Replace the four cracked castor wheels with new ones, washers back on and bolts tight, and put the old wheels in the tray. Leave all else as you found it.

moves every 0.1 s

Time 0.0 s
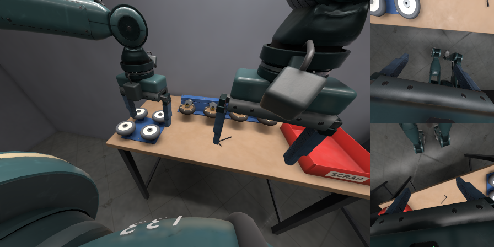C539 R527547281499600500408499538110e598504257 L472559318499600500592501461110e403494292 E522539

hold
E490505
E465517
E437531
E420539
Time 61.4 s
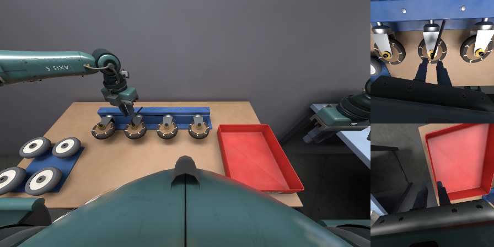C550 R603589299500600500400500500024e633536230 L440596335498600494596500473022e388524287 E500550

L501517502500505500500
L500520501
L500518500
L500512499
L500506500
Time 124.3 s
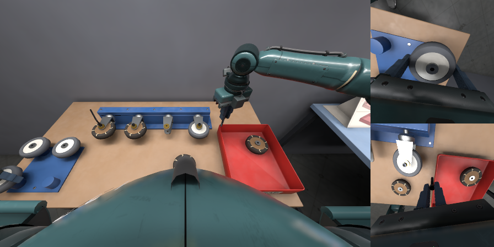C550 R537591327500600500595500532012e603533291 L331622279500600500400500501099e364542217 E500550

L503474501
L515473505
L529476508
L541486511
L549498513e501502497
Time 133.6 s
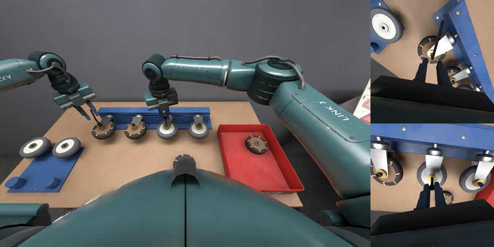C550 R477600334500600500595500532012e547539307 L401597335505600495576500566022e372534268 E500550

R500506500
R500506500
hold
hold
hold
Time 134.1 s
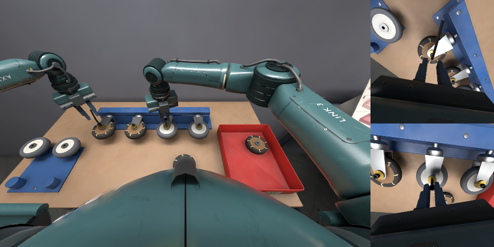C550 R477602334500600500595500532012e547540307 L401597335505600495576500566022e372534268 E500550

R500509500
R500517500
R500519500e497507500
R500515500 Le500496499
R500510500
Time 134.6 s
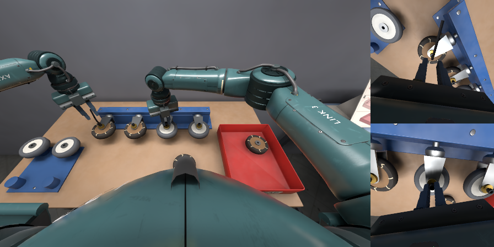C550 R477609334500600500595500533012e547543307 L401596334505600495575500566022e372533268 E500550

R500507500500504500500
R500504500500523500500
R500502500500544500500
R500502500500554500500
R500501500500552500500e500500500
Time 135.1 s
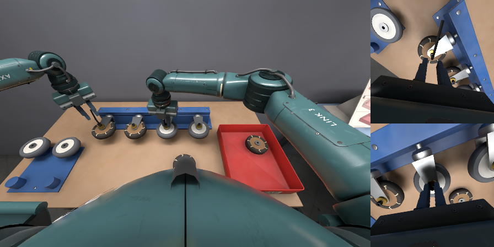C550 R477610334500600500598500479012e546545307 L401597335505600495576500566022e372532268 E500550

R500499500500533500500
R500496500
hold
hold
hold
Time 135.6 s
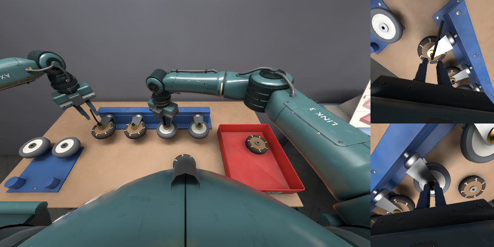C550 R477610334500600500588500452012e547544307 L401596335505600495576500566022e372532268 E500550

R500495500500500500512
hold
hold
hold
R500498500
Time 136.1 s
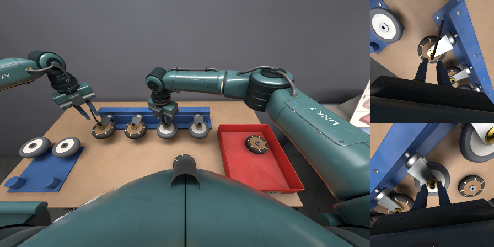C550 R477609334500600500588500452024e546543307 L401596335505600495576500566022e372532268 E500550

R500490500
R504484492500503500540
R512484479500507500540
R519490468500509500540
R523497461500510500540e530493501
